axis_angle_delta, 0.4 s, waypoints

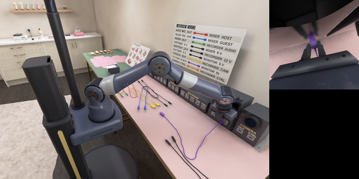R 660 -379 878, 42 0 -91, 1 -100 0, 24. Base. Camera -42 -670 1429, 38 77 -51, 89 -45 -1

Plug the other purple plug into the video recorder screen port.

position: -0.2 0.0 0.3; rotation: 0.18 0.44 0.88 0.1; gripper: 3.5
base: 0.0 0.0 0.0
